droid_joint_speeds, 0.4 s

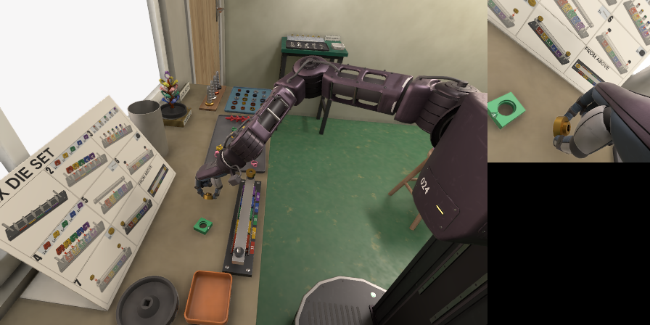R joints 90 35 -112 96 47 -58 87, 582 -115 49, 1 2 -100, 99 -12 1, 12, tips 12 23 104, 14 57 106, 6 38 53, -9 36 47, -18 35 43. Torso joints 602. Camera 444 370 568, 7 -77 -63, -99 -12 3

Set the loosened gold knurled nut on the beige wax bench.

[-0.45, 0.55, 0.39, -0.06, -0.25, 0.92, 0.46, 1.00, 0.001, -0.006, 0.003, -0.002, 0.008, 0.004, 0.000, 0.000, 0.000, -0.001, 0.000, 0.002, 0.000, 0.000, 0.000, 0.000]
